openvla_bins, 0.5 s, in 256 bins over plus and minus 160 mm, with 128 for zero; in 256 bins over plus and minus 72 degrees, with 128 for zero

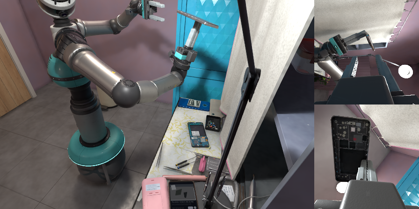R 149 -295 636, 30 -81 -50, 77 -10 63, 1. L 18 -383 738, 54 51 -68, -1 -80 -60, 40. Camera 1246, -1 -80 -60

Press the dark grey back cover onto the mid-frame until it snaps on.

143 174 125 109 88 166 0 121 122 136 128 128 128 128
